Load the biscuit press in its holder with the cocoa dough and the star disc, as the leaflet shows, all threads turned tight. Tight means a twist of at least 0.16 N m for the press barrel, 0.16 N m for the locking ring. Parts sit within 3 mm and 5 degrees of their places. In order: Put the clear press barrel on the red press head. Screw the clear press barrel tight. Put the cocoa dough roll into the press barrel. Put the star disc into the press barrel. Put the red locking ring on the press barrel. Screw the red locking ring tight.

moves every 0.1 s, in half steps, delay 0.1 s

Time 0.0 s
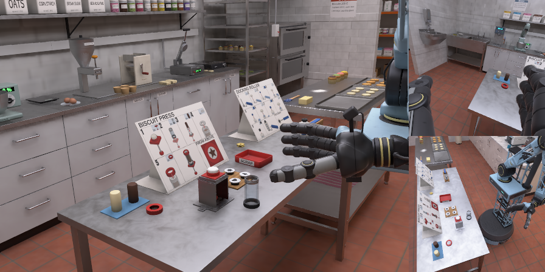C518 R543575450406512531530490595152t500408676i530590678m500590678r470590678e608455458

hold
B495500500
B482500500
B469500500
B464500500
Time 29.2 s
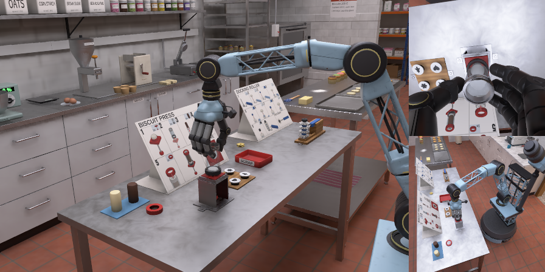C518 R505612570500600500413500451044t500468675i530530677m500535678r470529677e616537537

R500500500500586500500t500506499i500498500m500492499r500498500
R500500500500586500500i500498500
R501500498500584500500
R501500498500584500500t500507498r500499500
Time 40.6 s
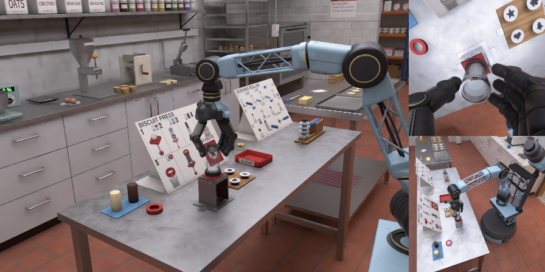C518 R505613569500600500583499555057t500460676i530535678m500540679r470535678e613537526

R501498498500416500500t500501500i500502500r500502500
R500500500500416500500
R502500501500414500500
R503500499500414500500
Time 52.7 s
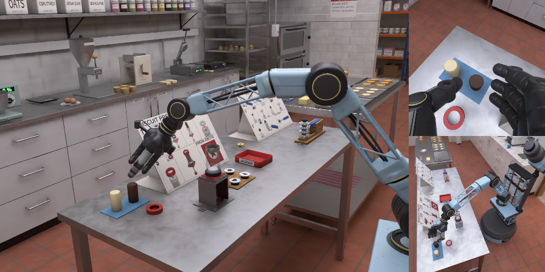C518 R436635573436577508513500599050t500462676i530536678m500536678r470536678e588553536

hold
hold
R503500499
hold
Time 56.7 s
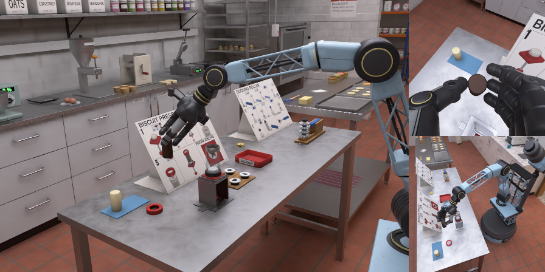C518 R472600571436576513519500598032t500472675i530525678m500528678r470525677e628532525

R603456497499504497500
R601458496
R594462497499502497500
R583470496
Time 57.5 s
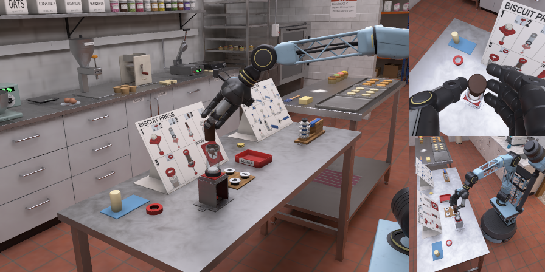C518 R505588570437576515523499597032t500472675i530525678m500528678r470525677e657527520

hold
Rm500497499
hold
hold
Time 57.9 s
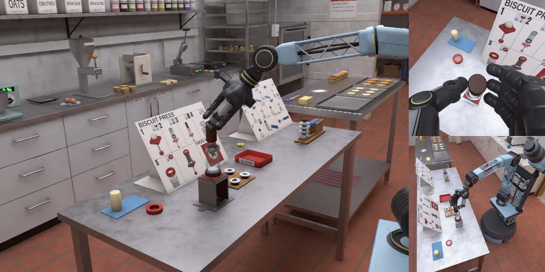C518 R506589570438577515523499597032t500472675i530525678m500527678r470525677e657527520

Ri500503501r500503501
hold
Ri500503501r500503501
Ri500503501r500503501
Ri500503501r500503501
Ri500503501r500503501
Ri500503501r500503501
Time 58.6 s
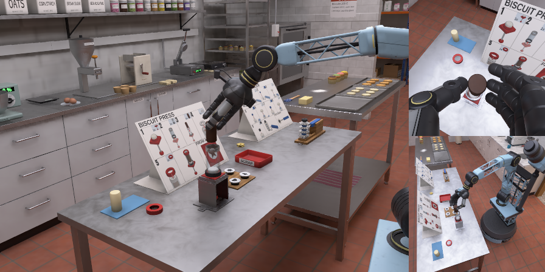C518 R506589570438577515523499597032t500472675i530531680m500527678r470531680e657527520

Ri500503501r500503501
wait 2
R503504495497500501500
R506508492
R505516494
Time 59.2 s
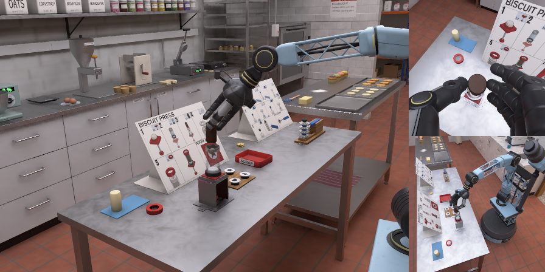C518 R506590569437577514523501597032t500472675i530532681m500527678r470532680e658527520

R502526496
R500532500
R500534500
R500534500
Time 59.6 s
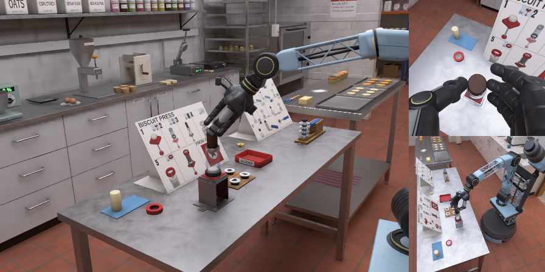C518 R506597569437577514523501597032t500472675i530532681m500527678r470532680e658527520

R501534498
R503532499
R502526501
R500520500
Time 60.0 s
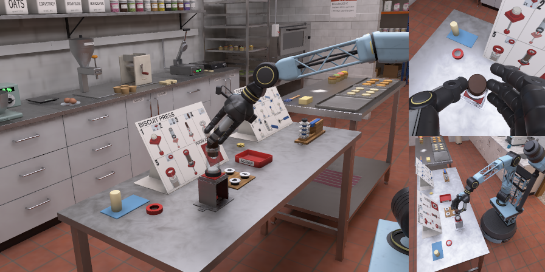C518 R506604569437577514523501597032t500472675i530532681m500527678r470532680e657527520

R500514500
R500508500
hold
hold
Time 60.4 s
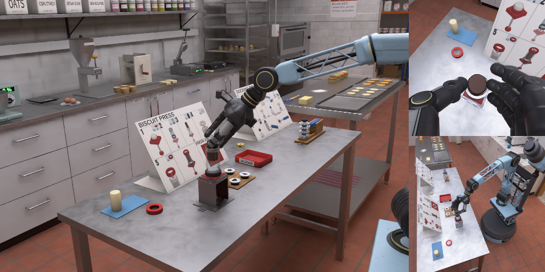C518 R506605569437577514523501597032t500472675i530532681m500527678r470532680e656527520

hold
Rt500499501i500508502m500501501r500508502
Rt500483506i500523502m500516505r500530503
Rt500459507i500560495m500533505r500561495
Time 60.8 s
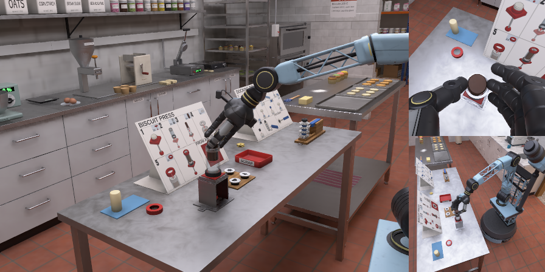C518 R506605569437577514523501597037t500469677i530540682m500530679r470541682e656527520

Rt500444501i500571485m500553501r500573483
Rt500452497i500559481m500549496r500557480
Rt500469494i500533484r500532484
Ri500516489r500516489
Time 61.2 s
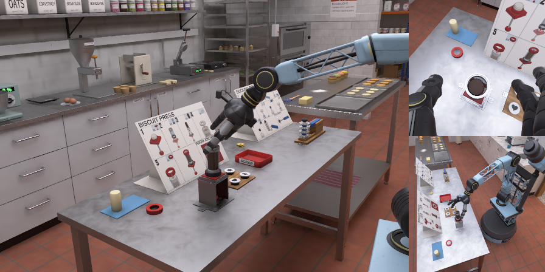C518 R506605569437577514523500597146t500416679i530611667m500586680r470614665e656527520

Rt500491496i500511491m500505498r500510491
Ri500509493
R500490500t500499498i500507495m500498499
R502470501t500505499m500493500
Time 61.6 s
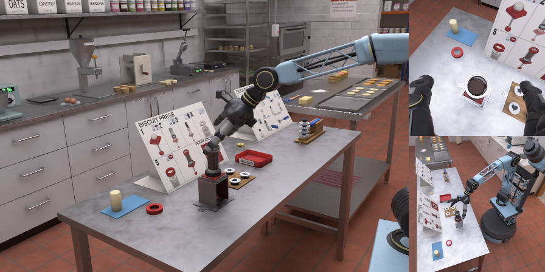C518 R506604569437577514523501597152t500409676i530624657m500590678r470623657e656527520

R508454515t500509500m500490500
R515450540501496498500t500510500m500490500r500501500
R524464567501494498500t500510500m500490500
R533488585501492498500t500508500m500490500
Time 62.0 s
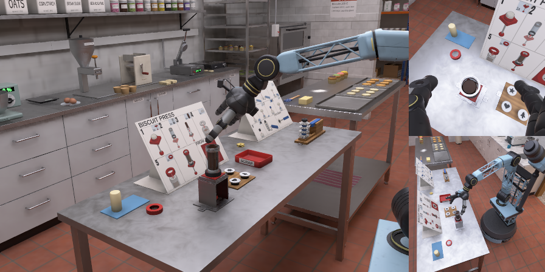C518 R511595579438577513520500598131t500421676i530625657m500575678r470626656e658527521

R535508593500490496500t500507500m500489500
R535522593500490496500t500506500m500489500
R534532590502490496500t500507500m500489500
R532540586502490496500t500507500m500489500
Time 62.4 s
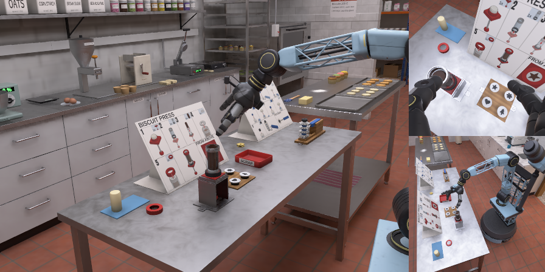C518 R518599596439579509513499599113t500428677i530625657m500564678r470625657e653527524

R523554582500490496500t500508500m500489500
R516568574500490496500t500508499m500489500
R508580558502490496500t500509499m500488500
R500588543502490496500t500509500m500488500
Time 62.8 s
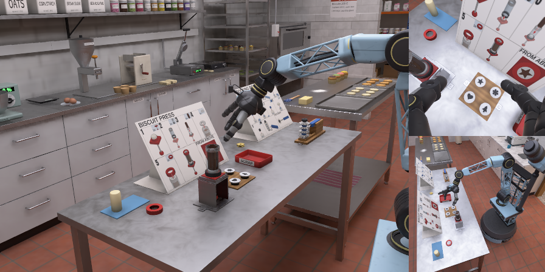C518 R521616613441581504503498600088t500438676i530625657m500549678r470625657e642529530

R492594528501492498500t500509500m500488500
R485598517501492498500t500509500m500495500
R481596506501492498500t500509500m500495500
R480592503501494498500t500509500m500496500
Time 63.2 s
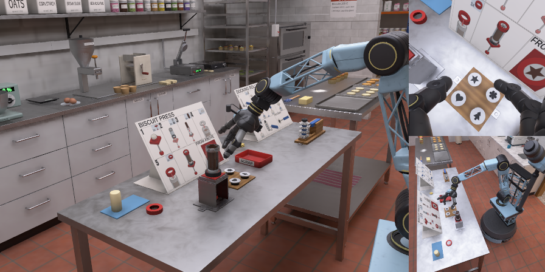C518 R518634616442581500497498600072t500446676i530625657m500541678r470625657e631532537

R483580498501496498500t500510500
R487562500t500511500
R494538499t500502499i500499500m500496499r500499501
R498516499t500502500i500496503m500495499r500495504
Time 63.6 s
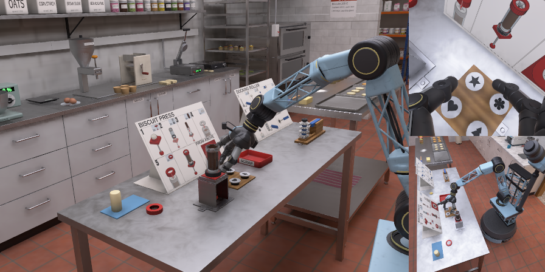C518 R516648616443582499495497600058t500455676i530624658m500536678r470625657e624535541

Rt500502500i500500499m500501500r500499500
Rt500501500m500501500r500501499
Rt500503500i500499501m500498500r500500501
R496508498500498500500i500502499m500499500r500502499
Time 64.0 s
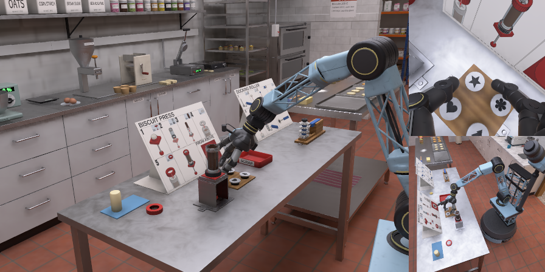C518 R515648616443582500495497600055t500457676i530623658m500535678r470624658e624535541

R490526497t500505500
R488540496t500501500
R492540498t500503499i500497503m500496499r500499501
R496528500t500501500i500499500m500501500r500501499
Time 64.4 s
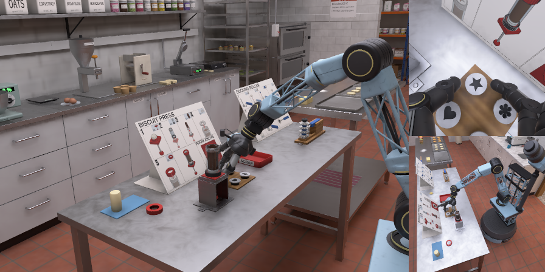C518 R513655615443582499495497600052t500459676i530625657m500535678r470624658e620537544

Rm500499500
Rt500503500i500498501m500497500r500499501
Rt500502500i500505496m500501500r500501498
Ri500505496
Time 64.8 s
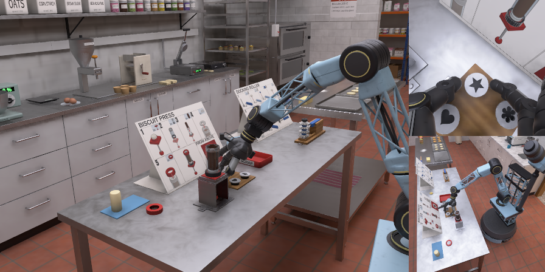C518 R513657615443582499495497600048t500462676i530620661m500533678r470622659e619537544

Rt500502500m500498500r500502498
R500502500t500505500m500496500
hold
Rt500505500i500501499m500496500
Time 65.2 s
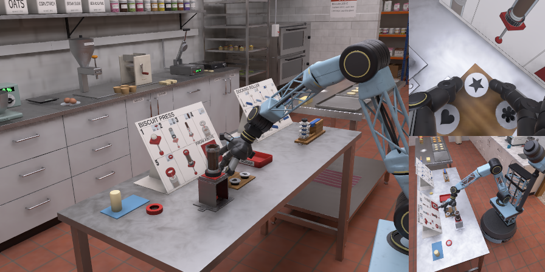C518 R513657615443582499495497600043t500465676i530624658m500531678r470622660e619537544

Rt500505500
Rt500501500
Rt500504499i500496503m500493498r500499500
Ri500493506r500495504
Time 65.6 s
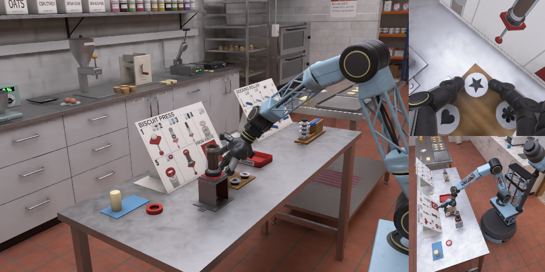C518 R513657615443582499495498600040t500466676i530622659m500530678r470619662e619537544

Rt500505499i500493506m500492498r500494505
Ri500492506r500496503
Ri500492506r500497502
R500488500i500492506
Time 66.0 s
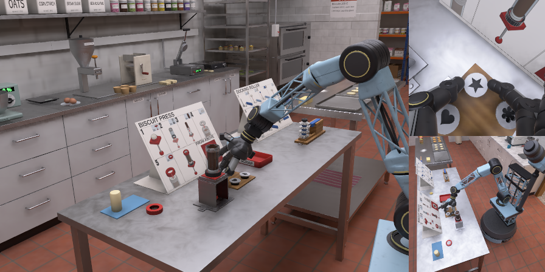C518 R513657615443582499495498600040t500466676i530613666m500529677r470610669e619537545

R500466500i500492505
R498438499
R499412497
R499398493t500505499i500495503r500503498
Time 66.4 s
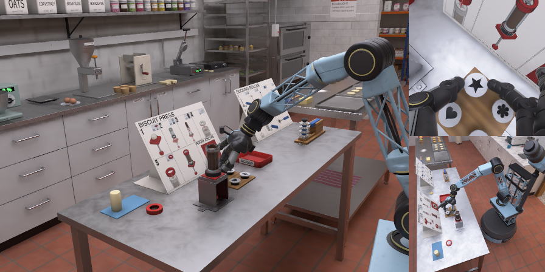C518 R513642615442582499495497600040t500466676i530606671m500529677r470608670e624535541

R498392486i500494503
R498394474
R500396462
R500402448
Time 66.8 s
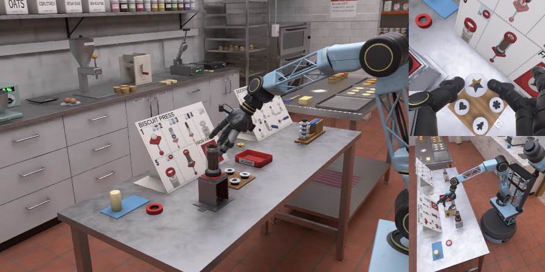C518 R513619608442582500495497600040t500466676i530600674m500529677r470610669e633531534

R498412434
R498422422500498500500
R498432413
R498442404
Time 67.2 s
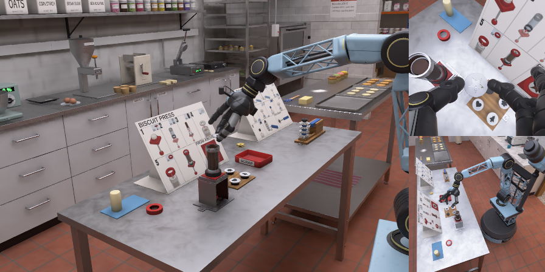C518 R513604594442582499495497600040t500466676i530600674m500529677r470610669e645528527

R498450400
R499470407
R498502418
R498524443
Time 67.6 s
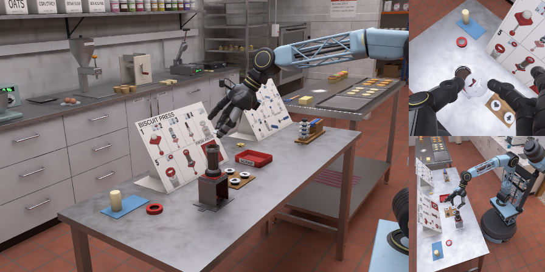C518 R512599572443582499494497600040t500466676i530600674m500529677r470610669e654527522

R500532473
R501526494
R500516500
hold
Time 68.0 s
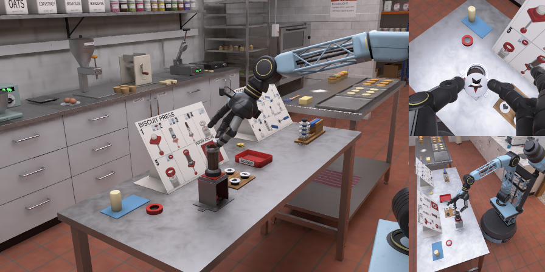C518 R512604570443582499494497600040t500466676i530600674m500529677r470610669e655527522

R499502502
hold
R500500500
hold
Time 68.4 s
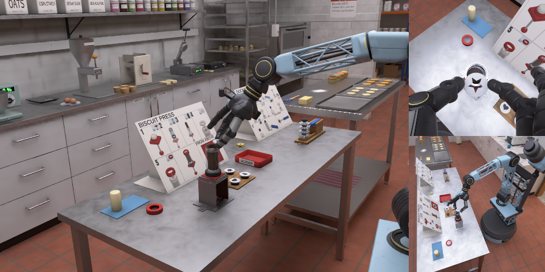C518 R512604570443582499494497600040t500466676i530600674m500529677r470610669e655527522

hold
R485498499501502480500
R471498499501504462500
R462504499502506454500
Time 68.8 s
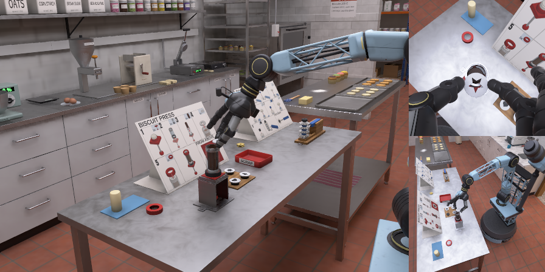C518 R509604570454589500495497600040t500466676i530600674m500529677r470610669e646528523

R470504500502506456500
R478506500502502470500
R485510499501500485500e451512499
R496506500
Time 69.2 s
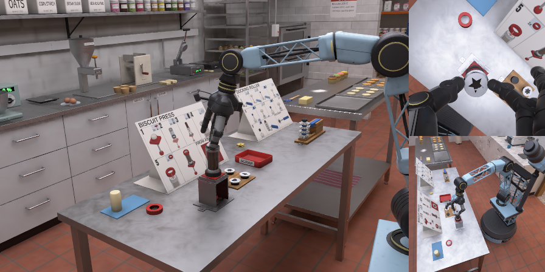C518 R505606570475597502497497600040t500466676i530600674m500529677r470610669e630531525

hold
hold
hold
Rm500494499
Rt500498502i500498501m500502502r500499501
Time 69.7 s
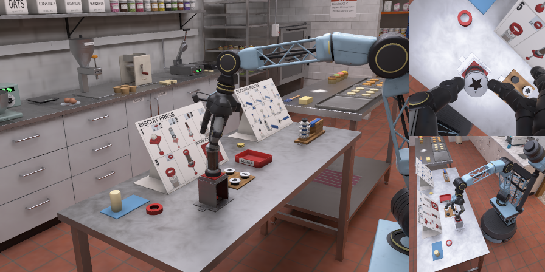C518 R505606570475597502497497600040t500466676i530600674m500529677r470610669e629531525

Rt500474507i500495503m500521506r500493504
Rt500454504i500492504m500547504r500487507
Rt500447498i500492503m500545501r500483507
Rt500460494i500494502m500534497r500488505
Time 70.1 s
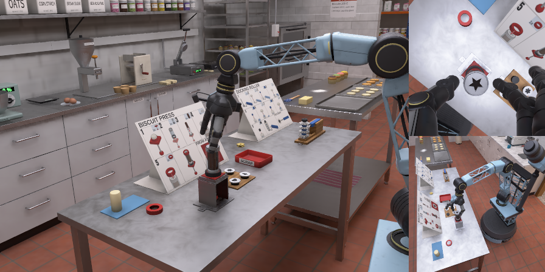C518 R505606570475597502497497600098t500438682i530595676m500559684r470601674e629531525

Rt500480495m500520495r500493503
Rt500491497m500514496r500498501
Rt500495498m500509497
R500496500t500498499i500497501m500502499r500498500
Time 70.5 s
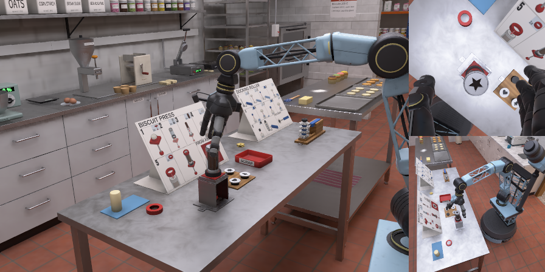C518 R505606570475597502497497600152t500410677i530591678m500589679r470591678e629531525

R496482500t500503499i500494500m500495499r500494500
R486472497501496498500t500507500i500491501m500491500r500492500
R461492489505478496500t500510500i500490500m500490500r500490500
R433524481510456494500t500510500i500489500m500490500r500490500
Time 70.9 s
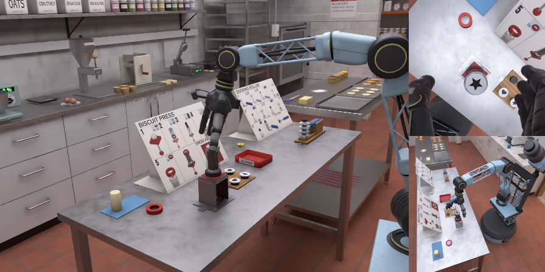C518 R503602569476597502494496600145t500414677i530583678m500582678r470583679e625533525

R422548480514436491500t500509499i500489499m500489499r500489499
R424556481516422490500t500507499i500490499m500490499r500490499
R430556484516416490500t500506499i500490500m500490500r500490500
R434556484514414489500t500506499i500490500m500490500r500490500
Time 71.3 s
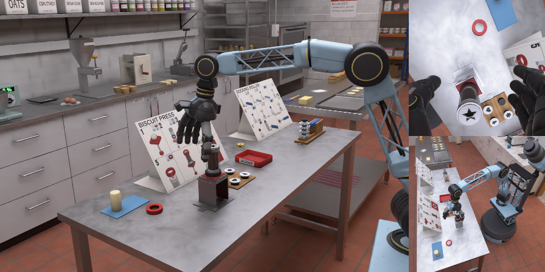C518 R485613565483599501439489578119t500425676i530568678m500568678r470569678e607540529

R439554484512414490500t500507499i500489500m500489500r500489500
R440554485510414489500t500509500i500488500m500488500r500488500
R440554485509414491500t500510500i500488500m500488500r500488500
R439556482507414490500t500510500i500488500m500489500r500488500
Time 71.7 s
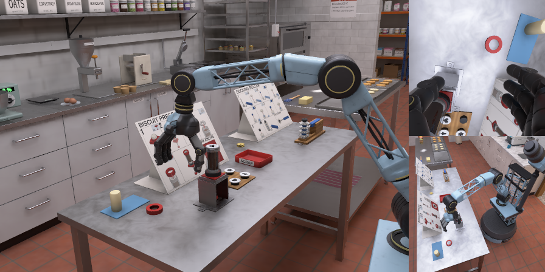C518 R472625561491600501403491523097t500433676i530555678m500554678r470555678e590550534

R439558484505414491500t500510500i500495500m500495500r500495500
R436564485505416491500t500510500i500495500m500496500r500495500
R440568485502424492500t500510500i500498500r500497500
R446568483501434494500t500504500i500499500m500499500r500499500
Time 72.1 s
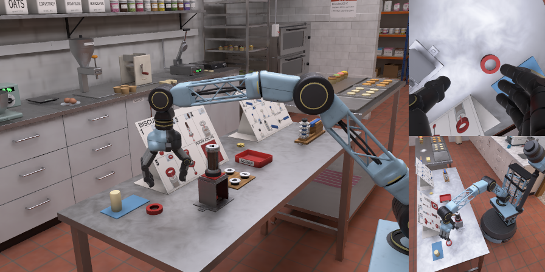C518 R460637558498600500405498468082t500443676i530548678m500548678r470549678e574565539

R463560492500458496500i500497500m500497500r500497500
R482546495500482500500t500501500i500499500m500499500r500499500
R496524498t500505500
hold
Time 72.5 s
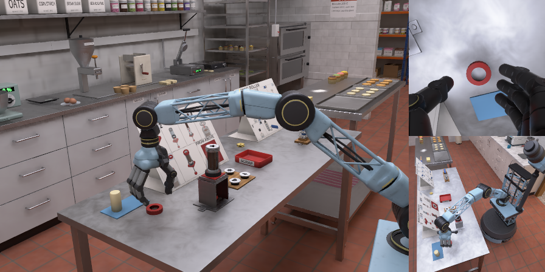C518 R453649556501600500417500444077t500446676i530546678m500546678r470547678e567573540

R500500500500500500500t500501500m500499500r500499500
Rt500503500i500498500m500498500r500497500
Rt500501500i500500501m500499500r500499500
R500502500t500502500i500498500m500499500r500499500
